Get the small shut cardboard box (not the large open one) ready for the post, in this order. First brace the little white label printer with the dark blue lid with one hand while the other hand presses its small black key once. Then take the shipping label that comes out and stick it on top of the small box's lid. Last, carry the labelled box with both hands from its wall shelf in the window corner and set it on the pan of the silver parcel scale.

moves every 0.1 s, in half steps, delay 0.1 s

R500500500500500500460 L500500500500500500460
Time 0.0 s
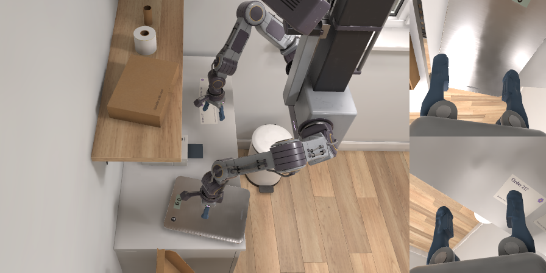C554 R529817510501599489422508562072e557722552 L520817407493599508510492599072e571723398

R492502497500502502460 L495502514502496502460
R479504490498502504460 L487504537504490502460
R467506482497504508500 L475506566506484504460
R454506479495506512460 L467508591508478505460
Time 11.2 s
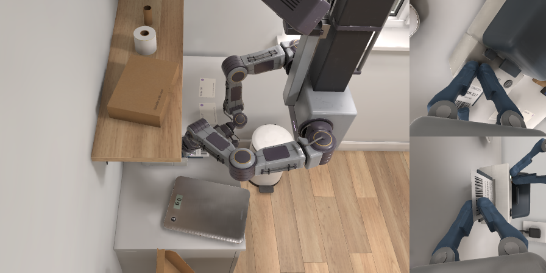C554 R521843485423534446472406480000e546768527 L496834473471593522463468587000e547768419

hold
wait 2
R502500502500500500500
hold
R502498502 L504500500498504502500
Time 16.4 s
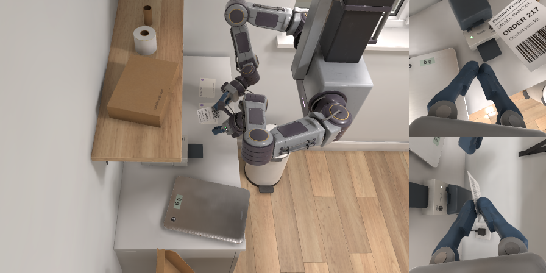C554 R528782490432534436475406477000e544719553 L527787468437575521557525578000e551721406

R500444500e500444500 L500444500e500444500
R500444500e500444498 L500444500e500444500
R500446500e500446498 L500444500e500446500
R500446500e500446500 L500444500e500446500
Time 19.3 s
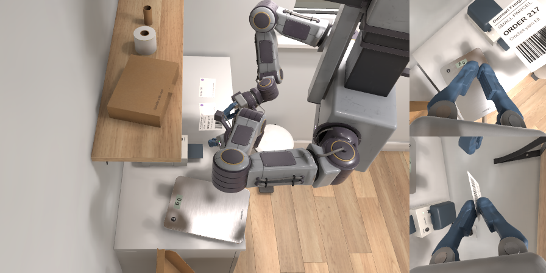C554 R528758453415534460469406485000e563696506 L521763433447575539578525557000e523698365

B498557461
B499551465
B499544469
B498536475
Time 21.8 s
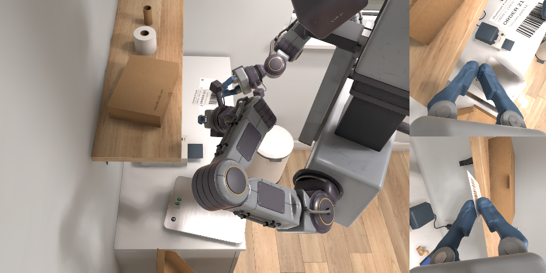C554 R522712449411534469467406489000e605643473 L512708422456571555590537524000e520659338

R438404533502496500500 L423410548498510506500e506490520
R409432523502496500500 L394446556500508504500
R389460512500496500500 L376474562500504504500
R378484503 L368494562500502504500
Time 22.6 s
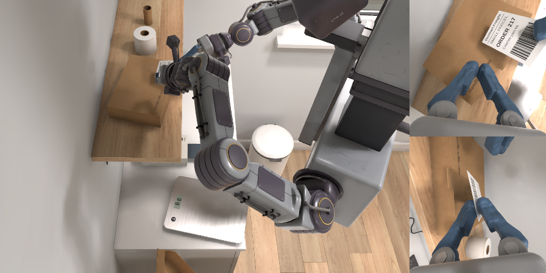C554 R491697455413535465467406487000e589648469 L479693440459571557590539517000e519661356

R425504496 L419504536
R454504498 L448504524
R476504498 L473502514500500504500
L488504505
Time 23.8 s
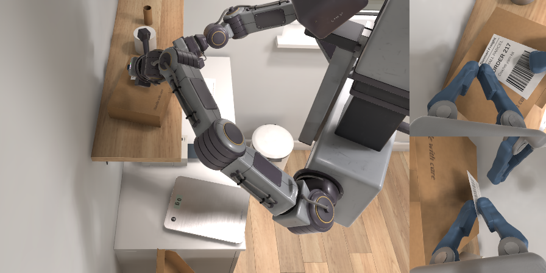C554 R478699453413535465468406487000e580654468 L464698447458570558590541516000e518666366

R489526489500498500500 L477550514
R493524492 L483544511
R496520498 L489536509
R498516500 L492528507
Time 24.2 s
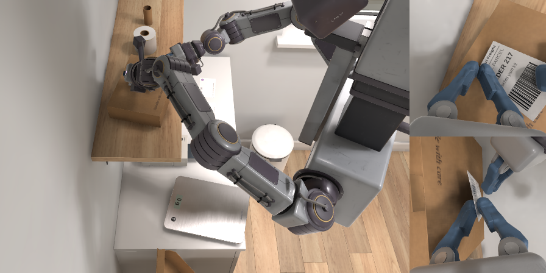C554 R477703452413535464468406487000e577656468 L461705449458570558590541516000e517670369

R500510500 L496518504
hold
hold
hold
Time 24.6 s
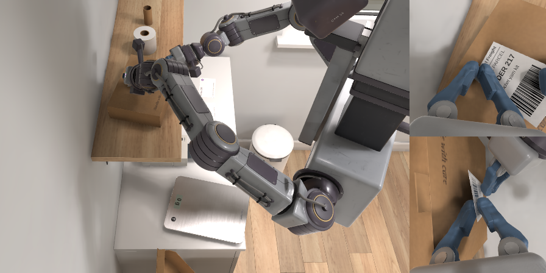C554 R477705452413535464468406487000e577657468 L460707450458569558590541516000e516671369

hold
L500506500
hold
hold
R500500500
hold
L500508500
hold
L500506500
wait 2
R500496500500500500510
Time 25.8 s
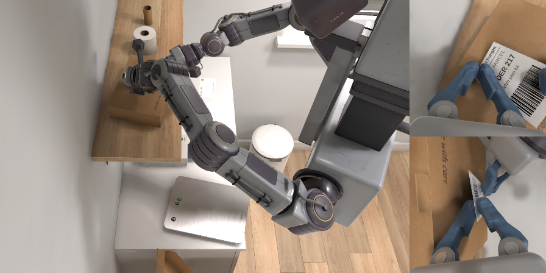C554 R477705452413535464468406487000e577657468 L460707450458569558590541516000e516671369

R500494500
hold
hold
L500506500
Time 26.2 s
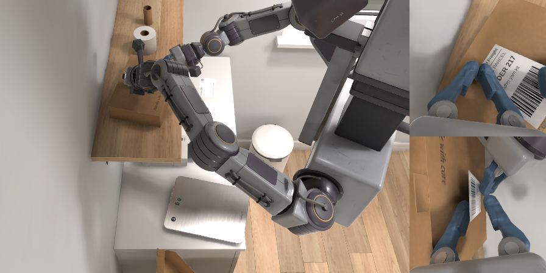C554 R477704452413535464468406487016e577657468 L460707450458569558590541516000e516672369

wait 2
R502500500
R512498501 L500508500
R524498504
R537498509
R543498513
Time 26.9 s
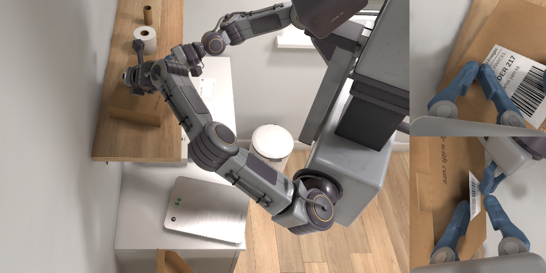C554 R479704452413534464468406487016e579655469 L460707450458569558590541516000e516672369

R546496527498502496500
R544494545493504488500
R524496574490508477500
R501496598485512467500
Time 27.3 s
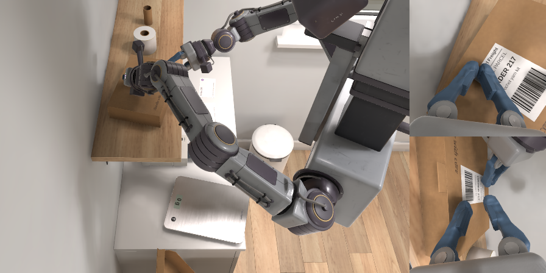C554 R486703457414537465465407489016e585652472 L460708450458569558590541516000e516672369

R485498613483514461500 L502504500
R477500614483516459500 L502506500
R471516598483516457500
R466536575483516459500
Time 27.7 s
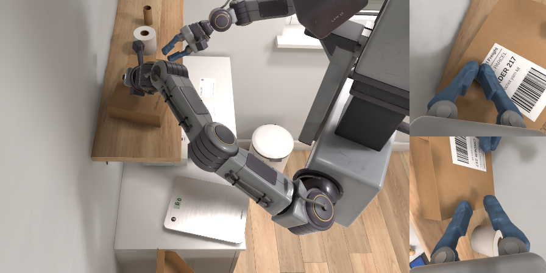C554 R484703475421551467446416501016e583658479 L460708450457569558590541516000e516672368

R463556539485514465500 L502508500
R465566511488512471500
R471562494490510479500
R477550490493506485500
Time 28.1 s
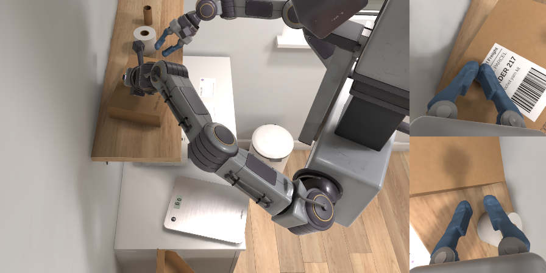C554 R478711481430563467430429512016e574669480 L460708450457569558589542516000e516672368

R485532491
hold
R498506498500502498500
hold
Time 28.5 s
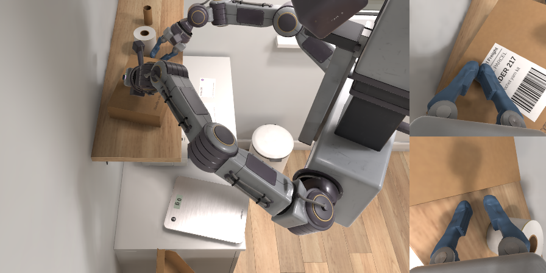C554 R475716480433566467427433515016e572672479 L460708450457569558589542516000e516672368

hold
hold
L503488490496502500516
L506472475490504503500
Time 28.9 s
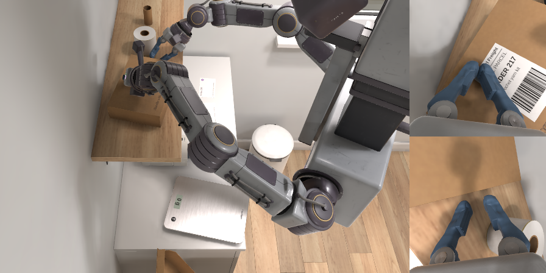C554 R475716480433566468427433515016e572672479 L460708450457569558590542516000e516672368

L508464451486508507500
L511464429483510509500
L515478407481510509500
L518490390479512510500
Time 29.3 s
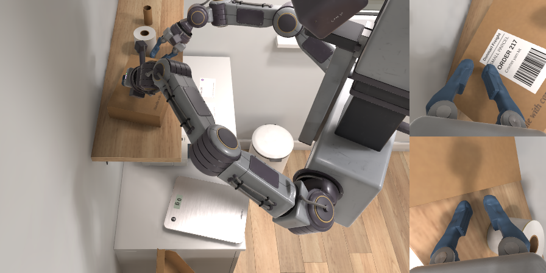C554 R475716480433566467427433515016e572672479 L462703439457572554588547508016e516666360

L517500382479512510500
L515510383477512510500
L509532407475514510500
L501556438473514512500
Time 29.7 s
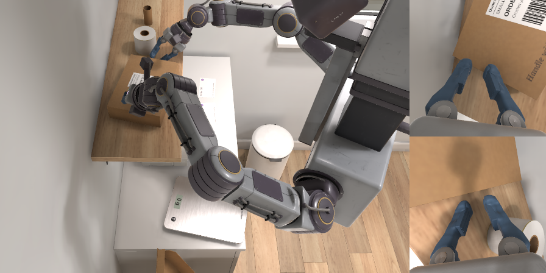C554 R475716480433566467427433515016e572672479 L464704421455576548585553496016e516663344

L496568472475514510500
L494568496481510507500
L494558506488506505500
L499544508
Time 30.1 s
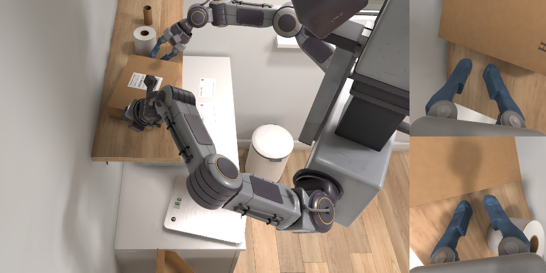C554 R475716480433566468427433515016e572672479 L463715419454579542581556484016e515665344

L500528506
hold
hold
hold
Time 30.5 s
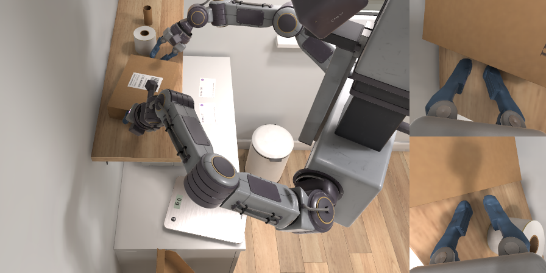C554 R475716480433566468427433515016e572672479 L463718419454579541581556484016e514667345

hold
R500502496 L500500504
R497506488 L499500510500502500500
R495508482 L499500518
R494506480500502502500 L500500520
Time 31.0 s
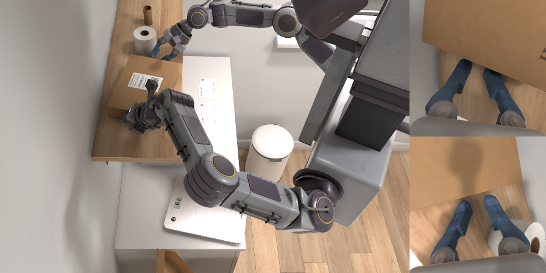C554 R475717479433566467427433515016e571672479 L463718421454579542581556483016e514667346

R497504482 L502500520
R496502480 L504500520
R496502478500498500500 L506500520
R496502480 L505500518
